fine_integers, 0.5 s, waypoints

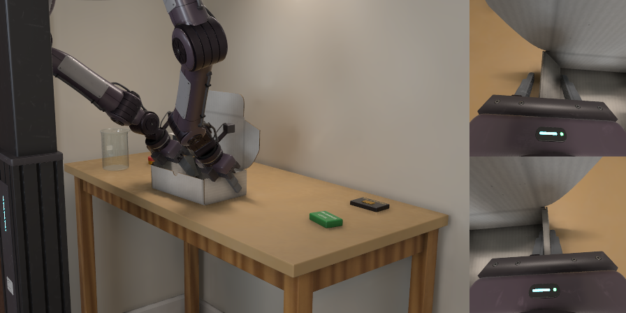R 410 -78 30, 64 8 -76, 12 -99 0, 9. L 380 137 38, 65 9 -75, 12 -99 -2, 55. Base. Camera -511 -1349 450, 57 79 -21, 81 -59 0
41023,-7824,3004,-29046,-1793,-10650,907,38002,13749,3811,-28823,-1624,-10782,5497,0,0,0

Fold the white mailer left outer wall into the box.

40963,-7642,2724,-28971,-1774,-10820,640,37900,14920,3953,-28164,-1146,-10360,1290,-2,13,-1
